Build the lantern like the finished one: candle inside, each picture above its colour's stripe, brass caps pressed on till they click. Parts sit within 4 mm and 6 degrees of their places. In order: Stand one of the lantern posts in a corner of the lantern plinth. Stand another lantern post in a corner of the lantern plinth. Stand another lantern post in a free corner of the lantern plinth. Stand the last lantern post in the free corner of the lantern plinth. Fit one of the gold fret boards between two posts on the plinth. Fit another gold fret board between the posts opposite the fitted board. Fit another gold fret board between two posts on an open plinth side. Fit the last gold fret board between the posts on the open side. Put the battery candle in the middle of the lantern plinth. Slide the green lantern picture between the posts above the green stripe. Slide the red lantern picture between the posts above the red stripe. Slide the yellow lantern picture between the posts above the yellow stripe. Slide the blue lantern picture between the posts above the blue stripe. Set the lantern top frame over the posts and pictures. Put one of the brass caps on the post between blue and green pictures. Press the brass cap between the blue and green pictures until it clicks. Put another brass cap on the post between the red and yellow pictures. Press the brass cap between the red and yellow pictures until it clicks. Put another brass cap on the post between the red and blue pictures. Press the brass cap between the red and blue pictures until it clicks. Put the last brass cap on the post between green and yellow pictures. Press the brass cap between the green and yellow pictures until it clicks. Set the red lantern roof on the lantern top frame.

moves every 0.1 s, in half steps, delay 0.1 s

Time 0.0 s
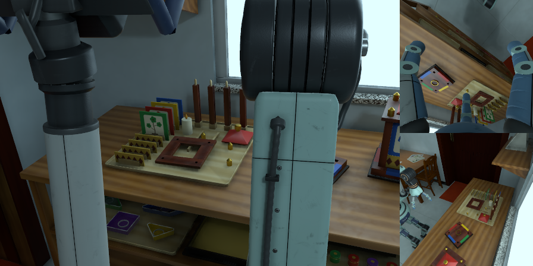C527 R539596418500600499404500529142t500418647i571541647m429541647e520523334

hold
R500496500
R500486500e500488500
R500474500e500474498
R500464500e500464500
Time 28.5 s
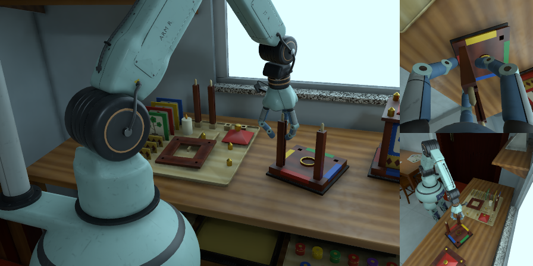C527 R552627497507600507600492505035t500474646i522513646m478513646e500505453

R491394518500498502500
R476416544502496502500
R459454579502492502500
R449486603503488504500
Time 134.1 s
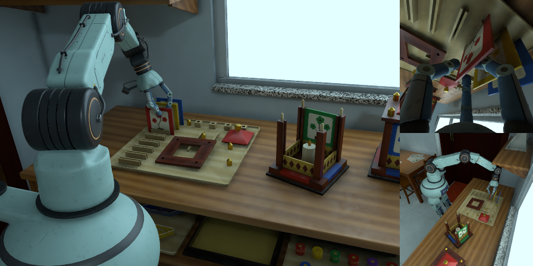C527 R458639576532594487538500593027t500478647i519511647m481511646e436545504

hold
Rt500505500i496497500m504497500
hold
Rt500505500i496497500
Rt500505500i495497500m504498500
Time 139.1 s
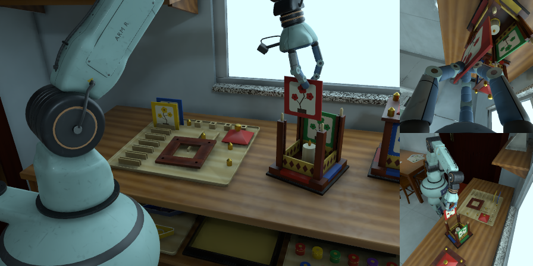C527 R565588485522594473568505573001t500489646i506503646m494503646e483504454

R505516503507498503500t499515492i491488492m509489493
R502524502
R500528500502500502500
R500524502
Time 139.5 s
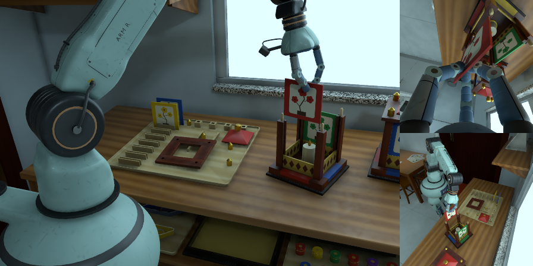C527 R566592486520595476567504574001t500489646i506503646m494503646e485505454

R500518500
R500510500
R500508500
R500506500
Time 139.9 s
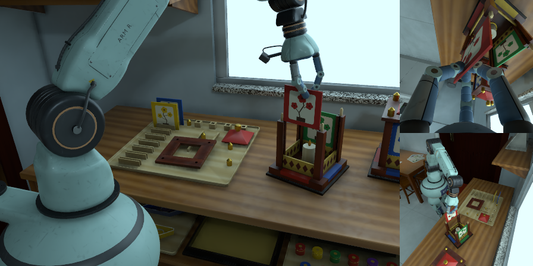C527 R566595486520595477567504574001t500489646i506503646m494503646e485506454

R500504500
Rt499515492i492488493m508489493
hold
hold
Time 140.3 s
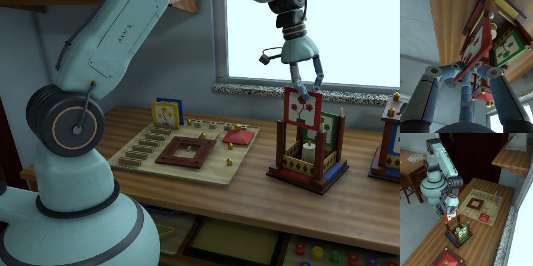C527 R566596486520595477567504574001t500489646i506503646m494503646e485506454

R500526500
R500554500
R500572500
R500578500500500498500
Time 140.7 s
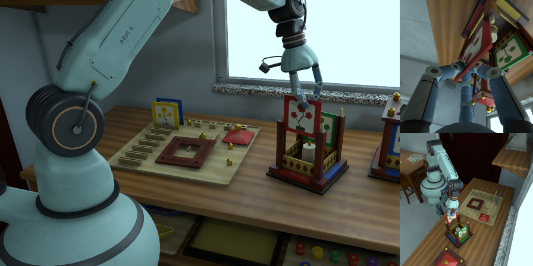C527 R566604486520595477567504574001t500489646i506503646m494503646e487508455

R500578500
R500568502
R500552502
R498534500
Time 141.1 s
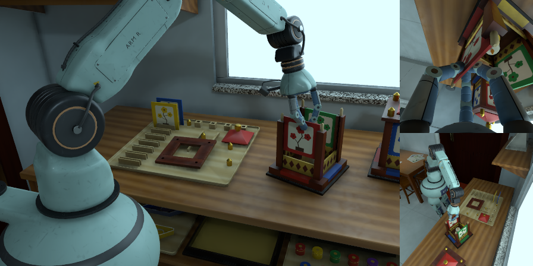C527 R566620486521595476567504574001t500489646i506503646m494503646e491514458

R498516498
hold
R500500500
hold
Rt499512494i493493495m507493495
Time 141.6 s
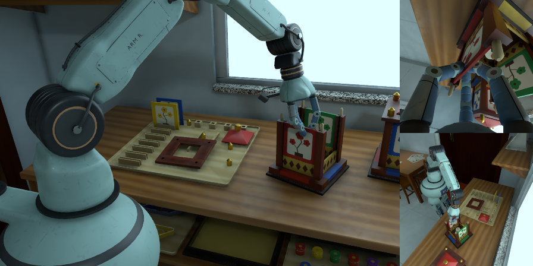C527 R566623486521595476567504574001t500489646i506503646m494503646e492516459

Rt500504498i498497498m502497498
Rt500499500i501500500m499500500
Rt500497500i503501500m497501500
Rt500495500i505502500m496502500
Rt500489499i513507500m488507500
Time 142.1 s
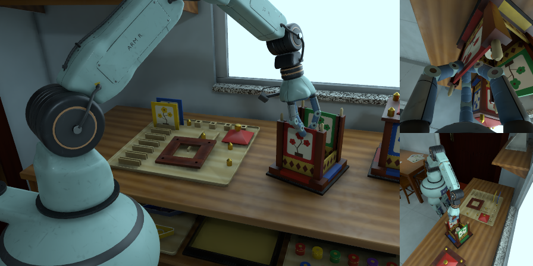C527 R566623486521595476567504574005t500486647i507504646m492504646e492516459

hold
Rt500496500i508505501m492505501
Ri503502501
hold
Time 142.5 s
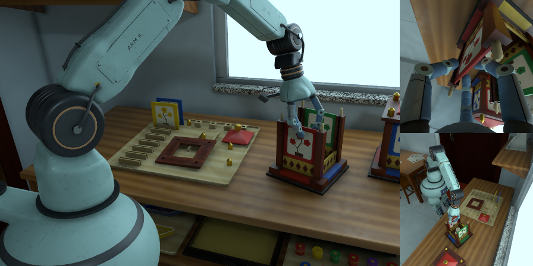C527 R566623486521595476567504574028t500477646i519511646m481511647e492516459

Rt500501500
hold
R500496500
R500476500
R498452502
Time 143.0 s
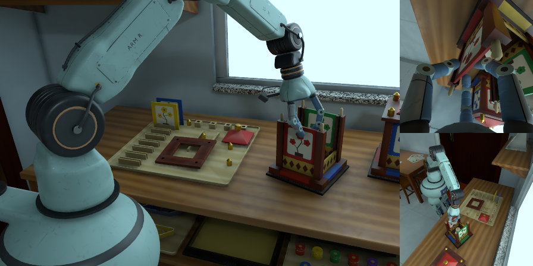C527 R566622486521595476567504574027t500478647i519511647m481511647e492516459

R488430512502498500500
R472428527502496502500
R449450552500494502500
R430480573500494502500
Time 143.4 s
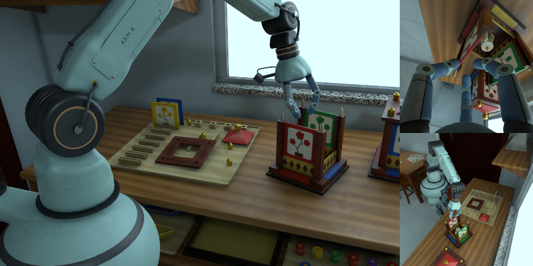C527 R562608490521595478566503575027t500478647i519511647m481511647e487509457

R421504581502494502500
R418514583505492503500
R419520581503492504500
R419520581503492504500
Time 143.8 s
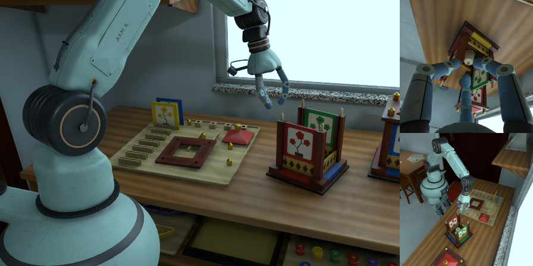C527 R544609507521596481561503579027t500478647i519511647m481511647e478507463

R418520583505492503500
R419520581505492503500
R421520581503492504500
R419518581503492504500
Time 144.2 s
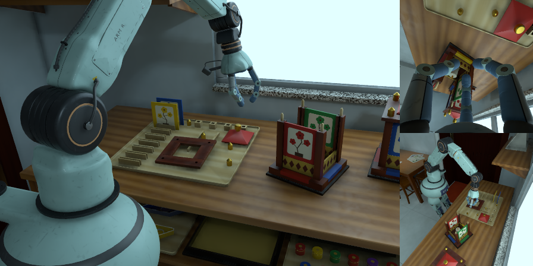C527 R526613525520597484557502582027t500478647i519511647m481511647e471509472

R419520579505492503500
R417518579504492501500
R419518579502492502500
R417518581503492504500
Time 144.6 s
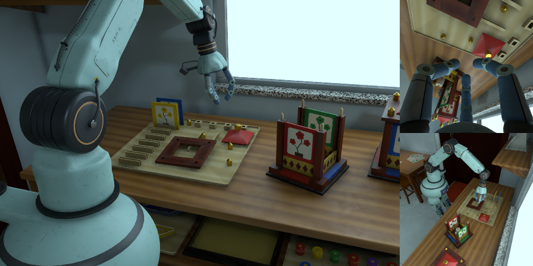C527 R508617543520597487551501586027t500478647i519511647m481511647e464514480

R419520579503492504500
R417520579505492503500
R415520582508492501500
R417518579512492498500
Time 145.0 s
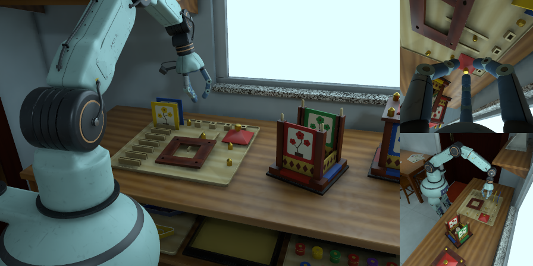C527 R490622560519598490546500589027t500478647i519511647m481511647e457522490

R417518579513492494500
R419518577511492492500
R420520573504492489500
R431522565498494490500
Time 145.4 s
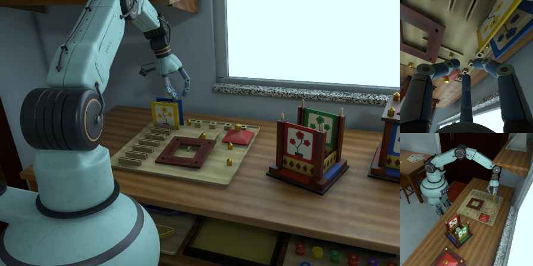C527 R472626577524597498541492591027t500478647i519511647m481511647e447530497

R453524548495496507500
R472524531491496522500
R490516514493498519500
R499506504
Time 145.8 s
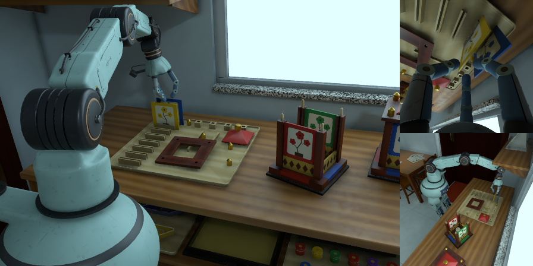C527 R462631586517598493538500592027t500478647i519511647m481511647e443551505

hold
hold
R502508500
R502516500
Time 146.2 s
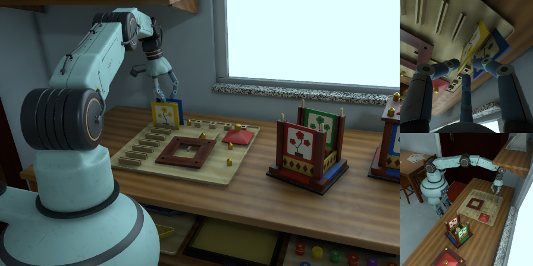C527 R462631586516598493538500592027t500478647i519511647m481511647e443552505

R500528500
R500534500
R500530500
R500522500
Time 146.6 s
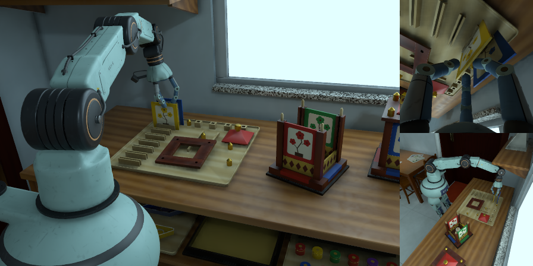C527 R462638586516598493538500592027t500478647i519511647m481511647e443555506

hold
R500502500502500502500
hold
hold
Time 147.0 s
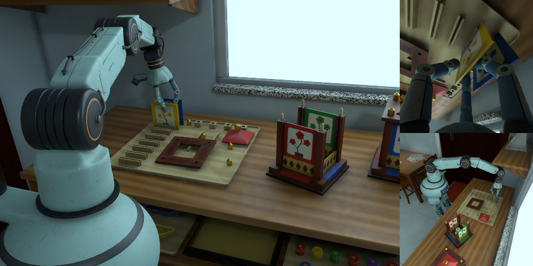C527 R462639586515599494538499592027t500478647i519511647m481511647e443555506

Rt500505500i495498500m505497500
hold
Rt500505500i495497500m505497500
Rt500505500i495497500m505497500
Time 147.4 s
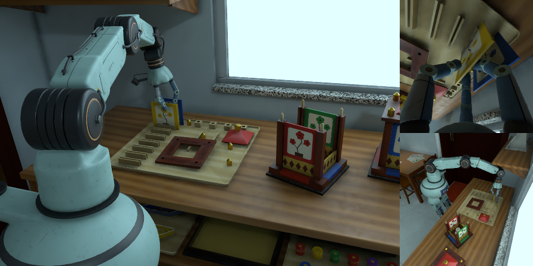C527 R462639586515599494538499592019t500482647i515509647m485509647e443555506

Rt500505500i495497500m505497500
Rt500505500i495497500m505497500
Rt500505500i495497500m506497500
Rt500503500i495497499m506497499
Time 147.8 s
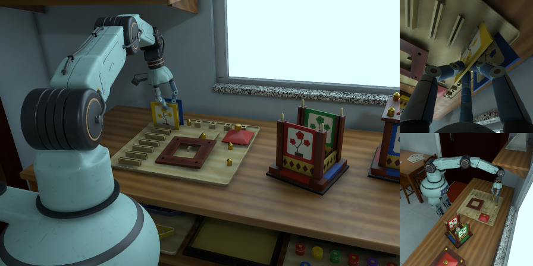C527 R462639586515599494538499592007t500488647i510506647m490506648e443555506

Rt500500499i499499499m506496499
Rt500504498i495496497m505496497
Rt500510495i490493494m509493493
Rt500515492i485490490m514491489
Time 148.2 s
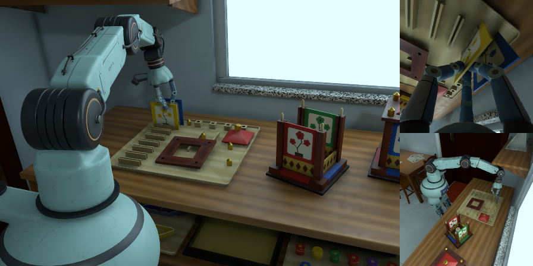C527 R462639586515599494538500592003t500488647i508505646m494504647e443555506

R500496500t500515492m514490489
R500476500m513490490
R505456493
R527458464500508500500t500513493
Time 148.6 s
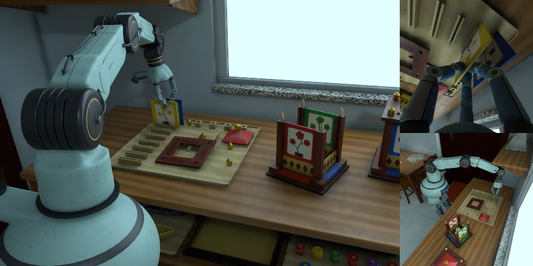C527 R462636586515599494538499592001t500489646i506504646m494504646e443553506

R552470431498520500500i487490491
R574474412498532500500i485491490m515491489
R587474406498540500500
R591466407498546500500
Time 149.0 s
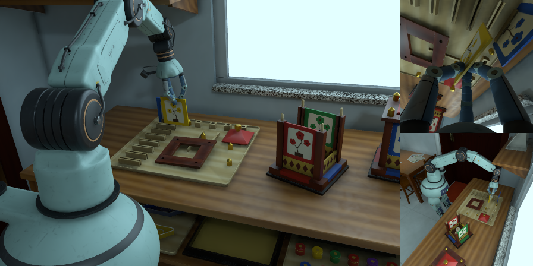C527 R477628568514599491557500582001t500489646i506504646m495504646e451531496

R594458411498552502500
R594454415498554502500
R595452417498554500500
R593452421498554500500
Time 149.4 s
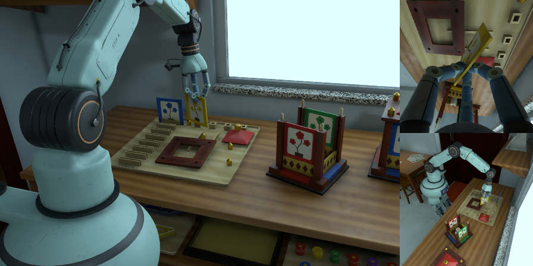C527 R495620552508599486582501558001t500489646i506504646m495504646e460522488

R591452423498554502500
R590452426498554502500
R588454428496554501500
R588452430498554500500
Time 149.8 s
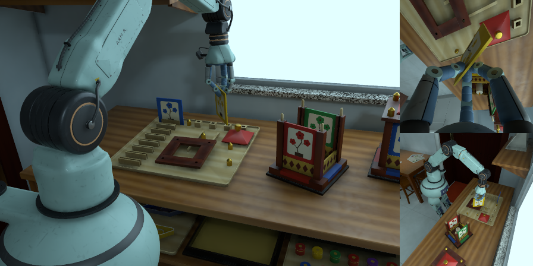C527 R515610535501599484598502520001t500489646i506504646m495504646e470515478

R589452434498552502500
R589452436498552502500
R592454437498554500500
R590454440500554500500
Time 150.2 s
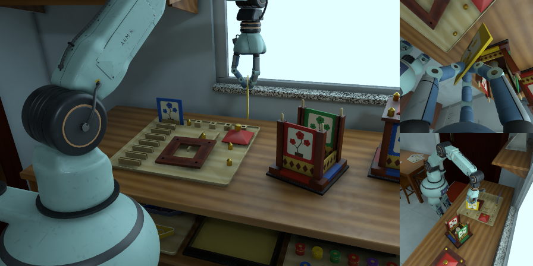C527 R537598519492598484597503475001t500489646i506504646m495504646e482515469

R589454444500552502500
R587456446500550502500
R580466453498544500500
R562482466498534500500
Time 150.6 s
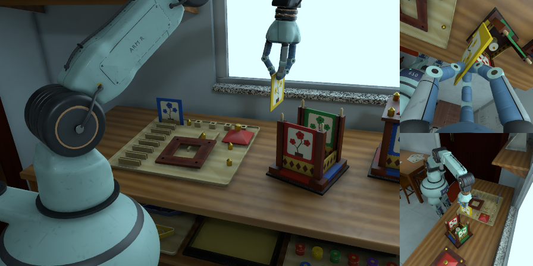C527 R553590509486598488583505444001t500489646i506504646m495504646e491520464

R541498480500524500500
R521504489500512500500
hold
R500500500
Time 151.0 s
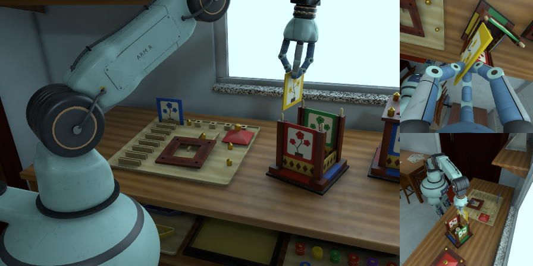C527 R561589505484598490574505432001t500489646i506504646m495504646e499527462

hold
hold
R498502500503500493500
R496506499504500489500
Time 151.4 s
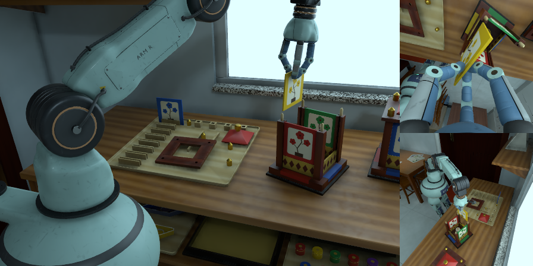C527 R561589505485598490574504433001t500489646i506504646m495504646e499527462

R495512497
R498520498
R502522502
R500520502
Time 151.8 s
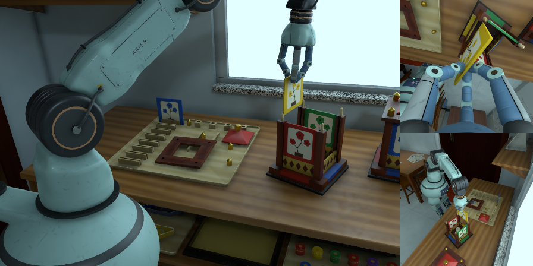C527 R561592505489599492574502433001t500489646i506504646m495504646e496522461

R498514500
R500510500
R500508500
R500508500
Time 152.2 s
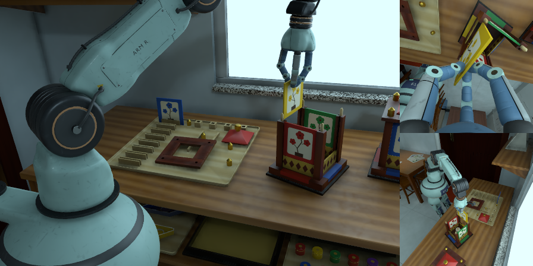C527 R561595505489599492574502433001t500489646i506504646m495504646e496522461

hold
hold
hold
R500526500
R500556500
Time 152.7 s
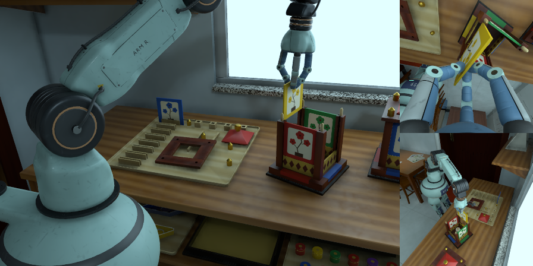C527 R561596505489599492574502433001t500489646i506504646m495504646e496523461

R500572500
R500578500
R500576500
R500570500
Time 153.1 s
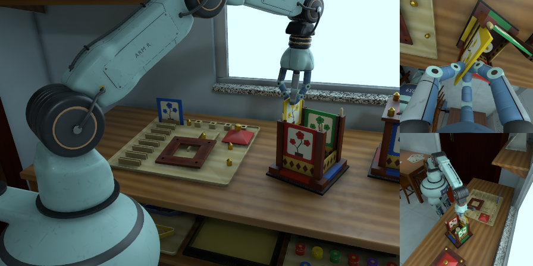C527 R560612505489599491574502433001t500489646i506504646m495504646e498527463

R500550500
R500534500
R500516500
hold
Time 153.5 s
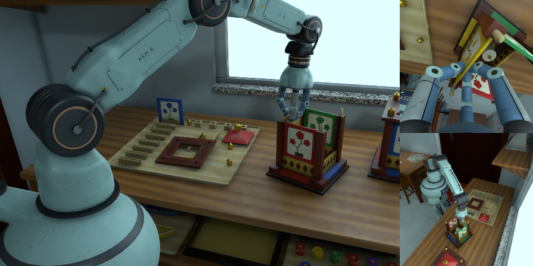C527 R560622505489599492574502433001t500489646i506504646m495504646e500530464

hold
Rt500507497i492495495m507495495
Rt500501500i499500500m501500500
Rt500498500i502501500m498501500
Rt500496500i504502500m497502500
Rt500489500i510505500m490505500
